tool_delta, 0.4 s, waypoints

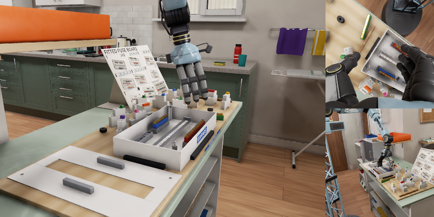R 109 217 934, 23 97 -4, 10 -6 -99, 109, tips 0 -67 176, 30 65 178, 0 65 178, -30 65 178. Camera 352, 1 29 96, 100 -2 0

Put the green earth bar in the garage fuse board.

R530482512504491576501t500500500i500500500m500500499r500500499
